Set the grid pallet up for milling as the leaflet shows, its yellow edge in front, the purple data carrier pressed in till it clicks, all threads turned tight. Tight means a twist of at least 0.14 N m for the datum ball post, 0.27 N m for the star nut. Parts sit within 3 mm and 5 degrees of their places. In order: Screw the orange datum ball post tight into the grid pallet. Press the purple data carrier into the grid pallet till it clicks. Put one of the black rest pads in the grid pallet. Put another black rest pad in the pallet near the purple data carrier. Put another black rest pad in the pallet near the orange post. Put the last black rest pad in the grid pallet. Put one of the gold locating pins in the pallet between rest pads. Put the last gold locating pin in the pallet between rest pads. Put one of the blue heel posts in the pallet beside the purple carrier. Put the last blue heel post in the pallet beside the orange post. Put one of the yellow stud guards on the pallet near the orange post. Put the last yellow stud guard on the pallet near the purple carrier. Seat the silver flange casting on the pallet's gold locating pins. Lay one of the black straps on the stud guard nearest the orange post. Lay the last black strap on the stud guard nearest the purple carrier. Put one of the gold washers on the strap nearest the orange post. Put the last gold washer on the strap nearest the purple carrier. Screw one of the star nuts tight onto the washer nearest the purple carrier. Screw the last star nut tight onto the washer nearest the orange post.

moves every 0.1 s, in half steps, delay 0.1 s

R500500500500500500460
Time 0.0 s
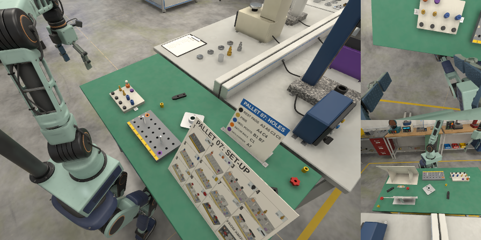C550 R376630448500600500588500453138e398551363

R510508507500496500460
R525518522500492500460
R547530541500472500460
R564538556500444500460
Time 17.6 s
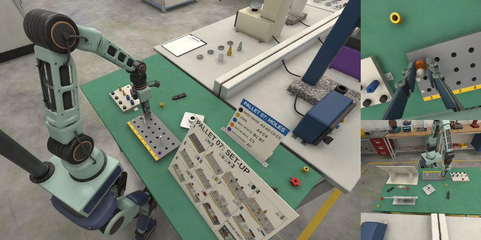C550 R453688420500600500541500409024e420554369

R498500501500610500500
R498500501500610500500
R498500501501612502500
R498500501501612502500
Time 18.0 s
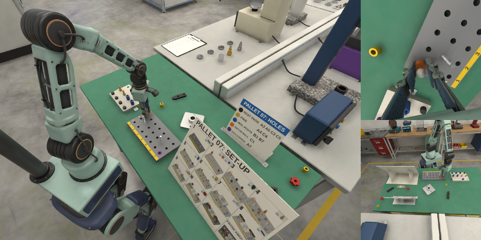C550 R453688420500600500461500408024e417555371

R498500501500612500500
R498502501500610500500
R498502501500608500500
R498502501500610500500
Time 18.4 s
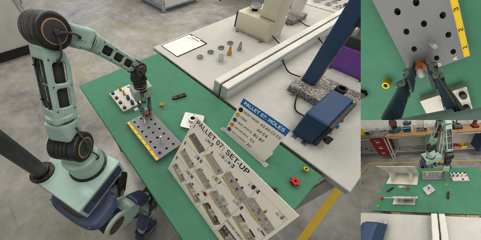C550 R452688420500600500406500467024e413555373

R498502501500612500500
R498502501500604500500
R498500501500564500500
R500500500500522500500
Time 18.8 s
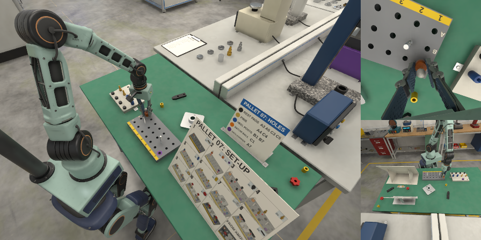C550 R452688420500600500407500536024e409556375

hold
hold
R500500500500500500510
hold
hold
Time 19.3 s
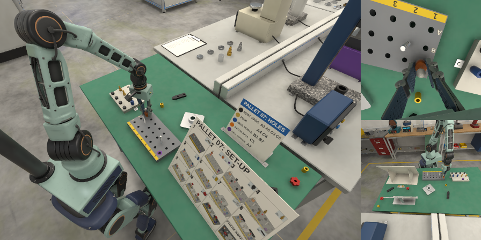C550 R452688420500600500407500537029e409556375

hold
R500500500500474500500
R500500500500430500500
R500500500500400500500
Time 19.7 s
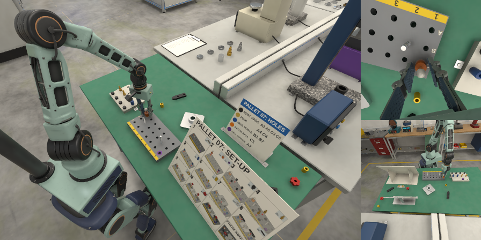C550 R452688420500600500403500523035e410556374

R500500500500390500500
R500500500500390500500
R500500500500390500500
R500500500500388500500
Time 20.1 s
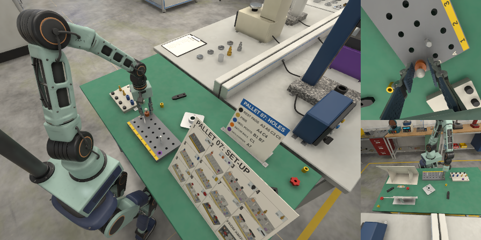C550 R452688420500600500417500444035e414555372

R500500500500390500500
R501500502500388500500
R500500500500390500500
R500500500500388500500
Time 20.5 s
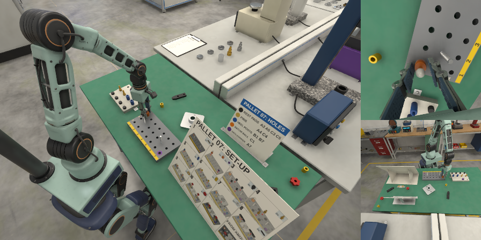C550 R452688420500600500485500401035e418555370

R500500500500388500500
R500500500500390500500
R500500500500390500500
R500500500500390500500
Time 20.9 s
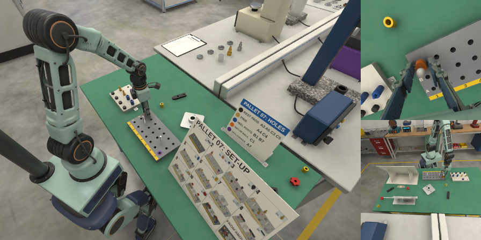C550 R452688420500600500564500423035e421554368

R500500500500390500500
R500500500500390500500
R500500500500390500500
R500500500500390500500
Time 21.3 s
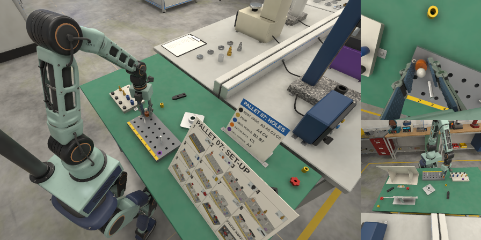C550 R452688420500600500600500496035e425554366

R500500500499390498500
R500500500499390498500
R500500500500388500500
R500500500500390500500
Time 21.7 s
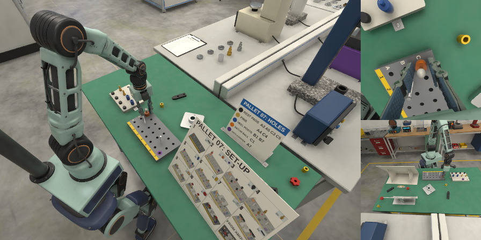C550 R452688420500600500570500572035e428555364

R500500500500390500500
R500500500500390500500
R502500499500390500500
R500500500500390500500
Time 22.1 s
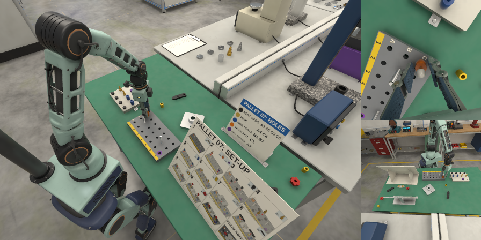C550 R452688420500600500494500600035e432555362

R500500500500392500500
R500500500500392500500
R500500500500388500500e530508483
R500500500500414500500
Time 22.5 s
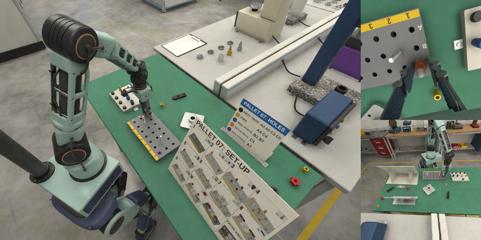C550 R452688420500600500422500563035e437557359

R500500500500458500500e518504489
hold
hold
hold
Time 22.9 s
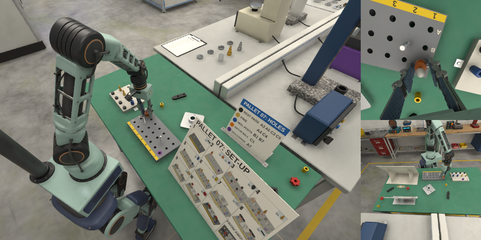C550 R452688420500600500407500537035e440557358

R500502500500502500465
hold
R500500500
hold
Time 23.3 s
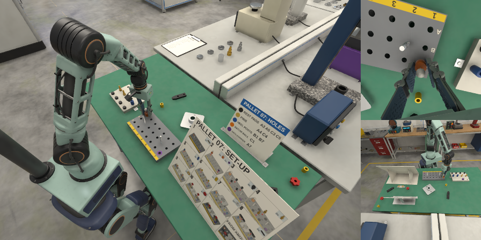C550 R452688420500600500408500538025e440557358

hold
hold
R500498500500524500500
R500498500500568500500
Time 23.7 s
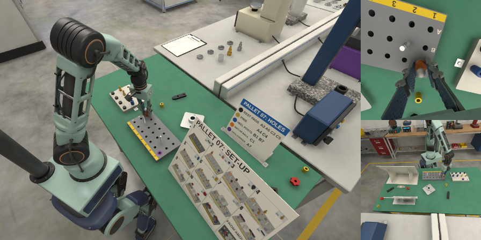C550 R452688420500600500411500545025e439557359

R500500500500598500500
R500500500500606500500
R498500501500610500500
R498500501500610500500
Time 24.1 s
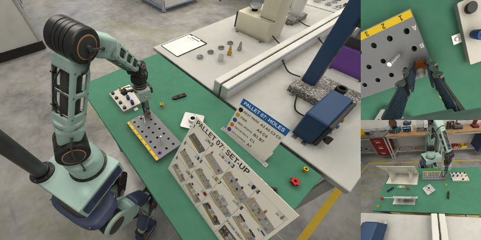C550 R452688420500600500467500595024e434556361

R498500501500610500500
R500500500500608500500
R500500500500608500500
R498500501500610500500
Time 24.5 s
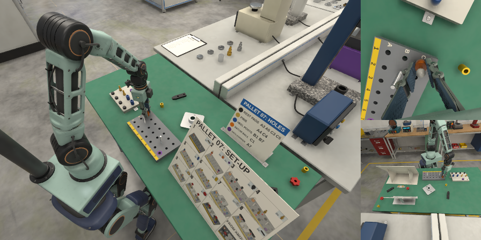C550 R452688420500600500547500588024e430555363

R498500501500610500500
R498500501500610500500
R498500501500610500500
R500500500500610500500
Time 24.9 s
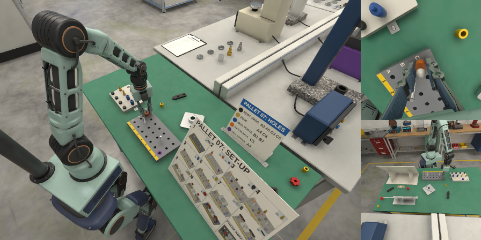C550 R452688420500600500597500525024e426555366

R500500500500610500500
R498500501500608500500
R498500501500608500500
R500500500500608500500
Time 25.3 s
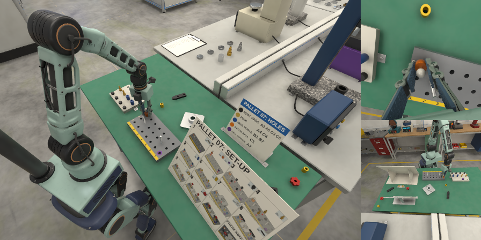C550 R452688420500600500584500445024e423555367

R500500500500608500500
R500500500500610500500
R500500500500610500500
R500500500500608500500
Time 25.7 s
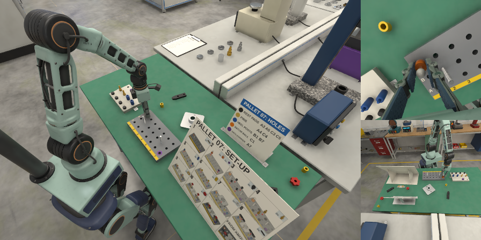C550 R452688420500600500517500401024e419555369

R500500500500610500500
R500500500500608500500
R500500500500608500500
R500500500500608500500
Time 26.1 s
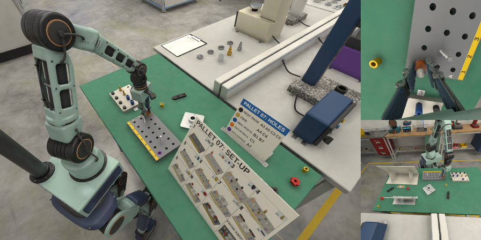C550 R452688420500600500439500421024e416555371

R500500500500610500500
R500500500500610500500
R500500500500600500500
R500500500500586500500
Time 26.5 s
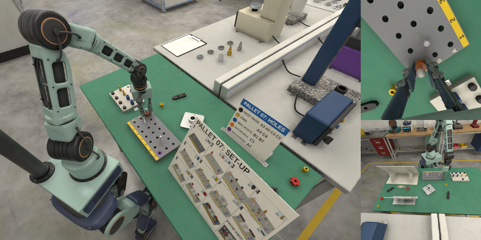C550 R452689420500600500401500489024e412556374

R500500500500566500500
R498500501500552500500
R498498501500538500500
R500498500500528500500
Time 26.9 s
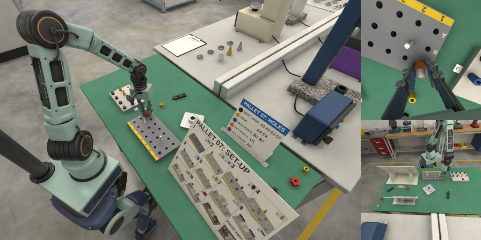C550 R452689420500600500404500529024e410556375

R500498500500518500500
hold
hold
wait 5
R498496501500514500500
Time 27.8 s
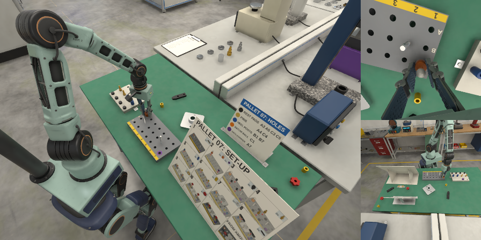C550 R452689420500600500407500536024e410556375

R498496501500526500500
R498496501500520500500
hold
hold
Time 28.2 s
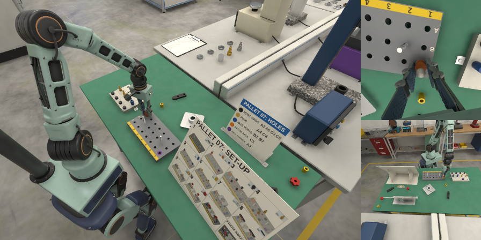C550 R452688420500600500411501547025e409556376

R498498501500502500511
hold
hold
hold
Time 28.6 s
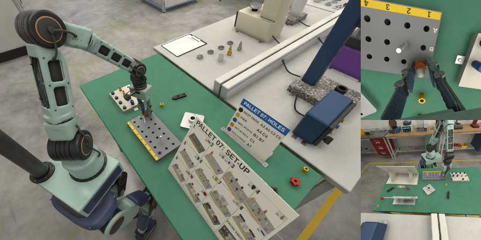C550 R452688420500600500412501547036e409556376

R501496498
R501478498
R500454500
R499426502
